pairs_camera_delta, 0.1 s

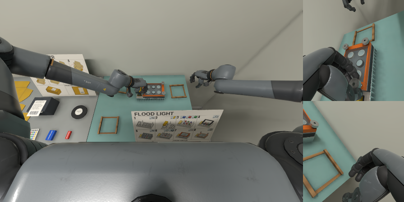R 302 -122 703, 1 46 89, -41 -81 43, 35, tips 17 21 124, 26 72 124, 6 72 124, -13 40 67. L -64 -60 680, 0 47 88, -81 51 -28, 18, tips 17 -29 123, 25 -63 125, 6 -63 125, -14 -43 57. Base. Head 0 62. Camera 690, 0 -47 -88

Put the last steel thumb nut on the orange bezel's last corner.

R: position x=-1 y=+0 z=-1 grip=-1 thumb thumb_x=+0 thumb_y=+0 thumb_z=+0 index index_x=+0 index_y=+0 index_z=+0 middle middle_x=+0 middle_y=+0 middle_z=+0 ring ring_x=+0 ring_y=+0 ring_z=+0 | L: position x=+9 y=-12 z=+2 rotation rx=+0.5 ry=+0.0 rz=-0.2 grip=-15 thumb thumb_x=+1 thumb_y=-16 thumb_z=-5 index index_x=-1 index_y=+9 index_z=-3 middle middle_x=+0 middle_y=+8 middle_z=-3 ring ring_x=+0 ring_y=+0 ring_z=+0 | base forward=+0 left=+0 turn_left=+0.0 | head pan=+0.0 tilt=-0.1
